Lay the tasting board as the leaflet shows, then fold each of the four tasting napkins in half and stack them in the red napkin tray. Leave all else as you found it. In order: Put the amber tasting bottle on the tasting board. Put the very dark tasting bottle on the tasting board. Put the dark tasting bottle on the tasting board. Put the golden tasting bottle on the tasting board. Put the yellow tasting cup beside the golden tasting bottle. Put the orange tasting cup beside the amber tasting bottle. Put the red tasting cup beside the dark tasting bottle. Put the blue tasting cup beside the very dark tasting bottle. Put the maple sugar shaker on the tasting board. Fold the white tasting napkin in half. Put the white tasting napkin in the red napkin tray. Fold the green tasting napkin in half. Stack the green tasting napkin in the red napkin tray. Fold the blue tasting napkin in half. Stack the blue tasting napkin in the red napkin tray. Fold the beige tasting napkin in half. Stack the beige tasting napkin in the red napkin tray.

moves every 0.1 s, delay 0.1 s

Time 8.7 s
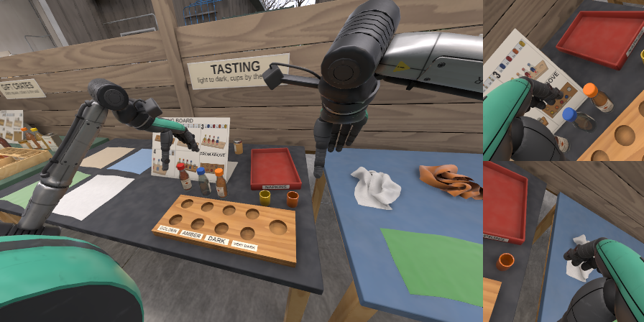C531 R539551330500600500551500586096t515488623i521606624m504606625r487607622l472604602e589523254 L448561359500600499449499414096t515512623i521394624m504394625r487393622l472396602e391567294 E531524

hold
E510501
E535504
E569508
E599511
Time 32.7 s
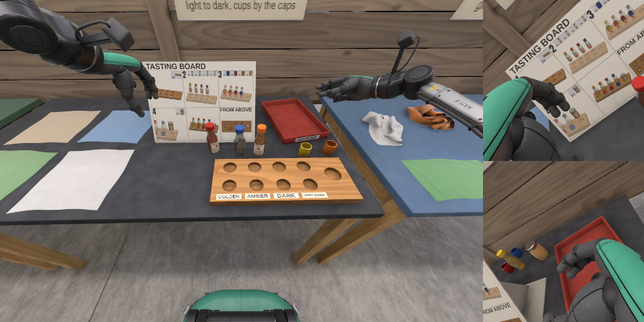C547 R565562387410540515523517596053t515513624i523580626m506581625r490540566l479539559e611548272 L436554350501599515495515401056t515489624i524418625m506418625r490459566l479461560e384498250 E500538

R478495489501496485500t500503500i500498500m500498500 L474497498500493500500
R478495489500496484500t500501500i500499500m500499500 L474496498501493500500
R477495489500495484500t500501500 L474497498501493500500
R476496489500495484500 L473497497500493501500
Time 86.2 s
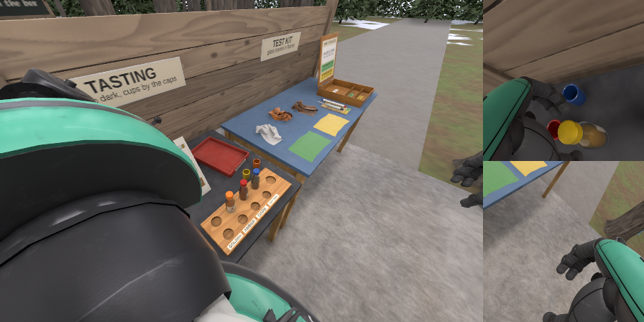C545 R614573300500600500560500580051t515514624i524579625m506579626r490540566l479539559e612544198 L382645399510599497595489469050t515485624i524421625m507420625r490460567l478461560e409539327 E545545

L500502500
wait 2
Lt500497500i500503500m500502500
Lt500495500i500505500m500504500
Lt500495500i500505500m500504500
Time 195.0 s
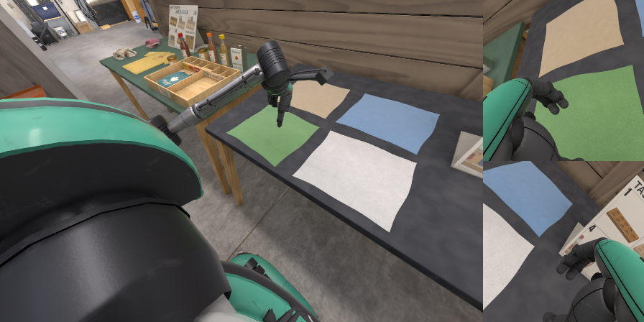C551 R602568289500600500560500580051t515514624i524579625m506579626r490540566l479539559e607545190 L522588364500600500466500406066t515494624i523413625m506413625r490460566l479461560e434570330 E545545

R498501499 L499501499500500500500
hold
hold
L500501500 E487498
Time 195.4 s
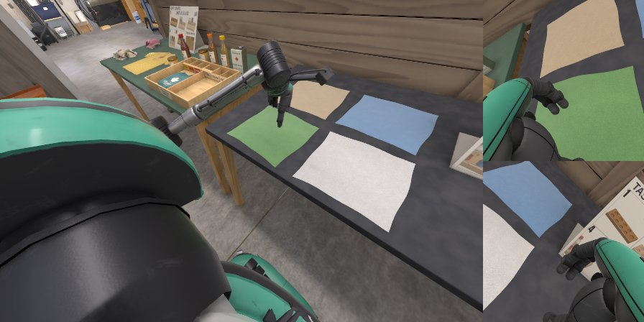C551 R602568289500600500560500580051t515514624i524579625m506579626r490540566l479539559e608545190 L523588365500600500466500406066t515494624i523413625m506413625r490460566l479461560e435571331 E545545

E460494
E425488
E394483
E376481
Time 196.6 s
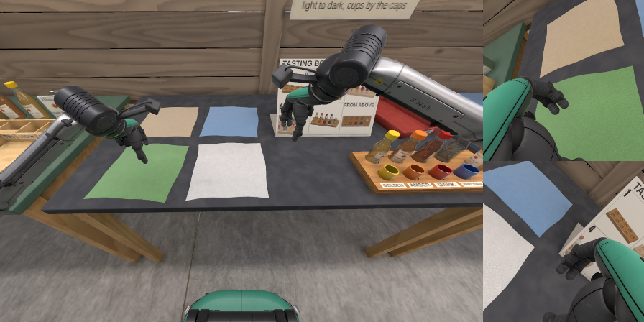C547 R532570345500600500486500599051t515514624i524579625m506579626r490540566l479539559e606547278 L423590343500600500542500409066t515494624i523413625m506413625r490460566l479461560e385572258 E500538

hold
R500501500i500501500m500501500 L501500500t500499500i500501500m500501500
R497505501500500502500t500499500i500502500m500502500 L507500501500502501500t500494500i500506500m500505500
R493510502501501505500 L515500503500504503500
R489515503501501508500 L524501504500506504500t500499500i500501500m500501500
R486519503501501510500 L529502505499507505500t500493500i500503500m500503500r500500499l500499499
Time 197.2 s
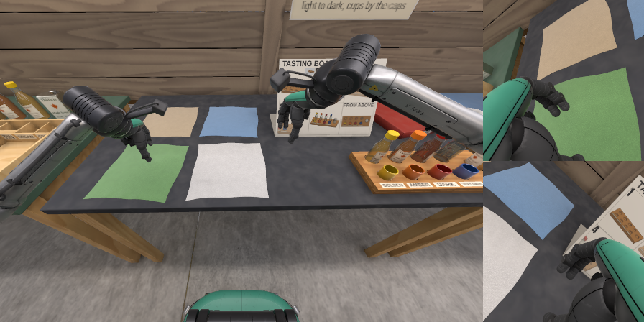C547 R530573346495600501487499599053t515513624i524581625m506581626r490540566l479539559e606548278 L427590344497600500538501408057t515489624i523418625m506417625r490460566l479461560e386573260 E500538

R485521503501501510500 L531503505499508505500t500498500i500501500m500502500r500500501l500499500
R485521503501501509500 L530503505500509505500t500495500i500503500m500503500r499500500
R486522504501500508500 L529504504500509505500t500502500i501500500m501500500r500500501
R486522504501500507500 L528505504500508504500i500499500
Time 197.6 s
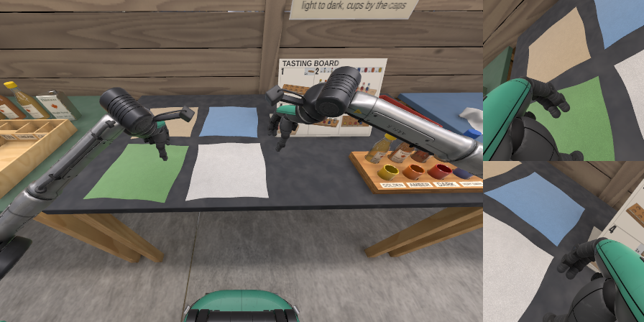C547 R523582347482598502489496599053t515513624i524581625m506581626r490540566l479539559e606553277 L440591346490599500526503404051t515485624i523420625m506419625r490460566l479460560e393576267 E500538

R487523504501500506500 L527506504500508503500i500499500m500499500
R487522504501500505500 L526507504500509503500
R488523504500500504500 L525510504500509502500
R488524503500500504500 L524513503500509502500
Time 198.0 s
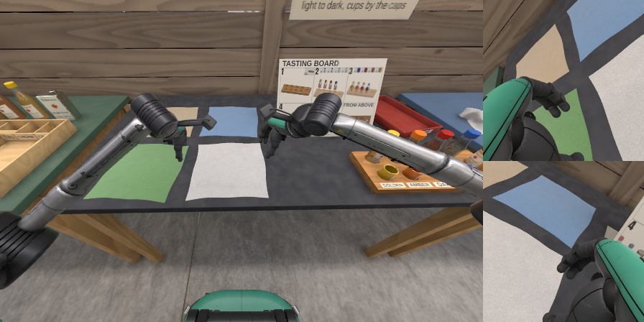C547 R517591349474597503488494599053t515513624i524581625m506581626r490540566l479539559e604559277 L451594348485599502514504401054t515488624i524419625m506418625r490460566l479460560e399577273 E500538

R488524504500500503500 L523518503500508502500
R489523504501500502500 L521520503500508502500
R491519503501500502500 L517519503500507501500
R493514502 L513515502500506501500
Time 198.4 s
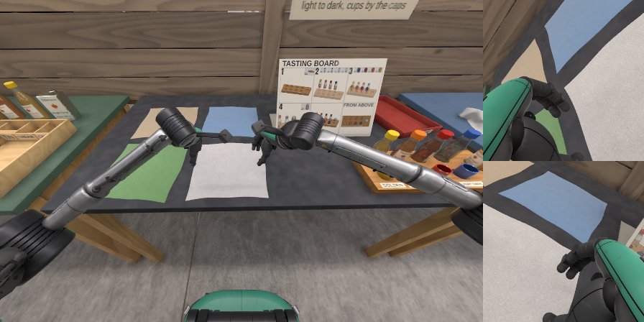C547 R512602351470595502488494599053t515513624i524581625m506581626r490540566l479539559e601564277 L461601349482598503502503400054t515488624i524419625m506418625r490460566l479460560e404580274 E500538

R497508501 L507508500
R499503500500499500500
hold
R500499500500500500500
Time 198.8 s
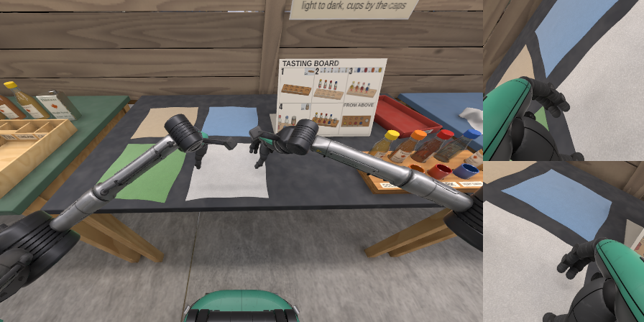C547 R511605351469595502488494599053t515513624i524581625m506581626r490540566l479539559e600566277 L463604350481598504498504400054t515488624i524419625m506418625r490460566l479460560e405581274 E500538

hold
R500503500 L500504500
R500508500 L500508500e497500499
R500511499 L499511500
R500512500 L499512501500500499500
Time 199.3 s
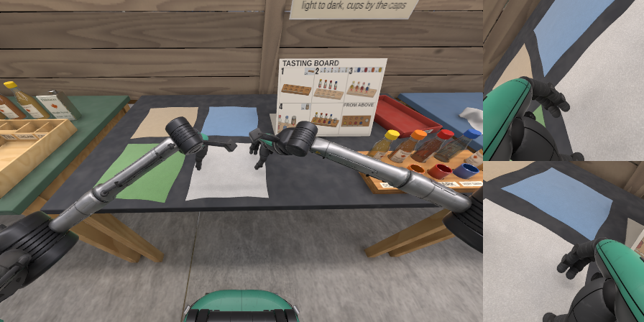C547 R511607351469595502488494599053t515513624i524581625m506581626r490540566l479539559e599566277 L463606350481598504498504400054t515488624i524419625m506418625r490460566l479460560e405581274 E500538

R500511500 L500512501
R500510500 L500510500
R500507500 L500507499
R500505500 L500505500
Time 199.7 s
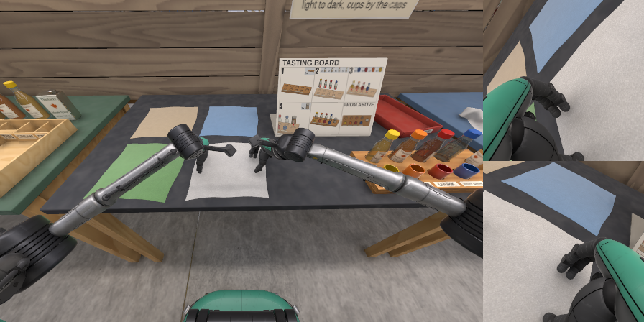C547 R511611351469595502488494599053t515513624i524581625m506581626r490540566l479539559e599568277 L463611350482598504498504400054t515488624i524419625m506418625r490460566l479460560e404582273 E500538

R500503499 L500504500
R500503499 L500503500
hold
Rt499499500
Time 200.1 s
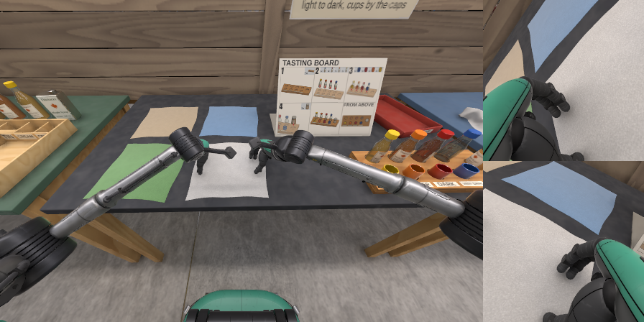C547 R511612351469595503488493599053t516513624i524581625m506581626r490540566l479539559e599568276 L463613350482598504498504400054t515488624i524419625m506418625r490460566l479460560e404583272 E500538

R500502500
R500502500500501500500t499498500
hold
R500502500500500500500t499498500
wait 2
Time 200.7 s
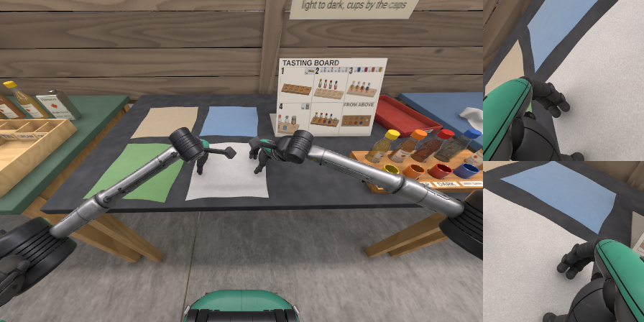C547 R511612351469595502488494599053t515513624i524581625m506581626r490540566l479539559e599568277 L463613350482598504498504400054t515488624i524419625m506418625r490460566l479460560e404583272 E500538

R500502499499500500500 L500501500
R500502499498500500500 L500502500
R500502500 L500502500
Rt499498500
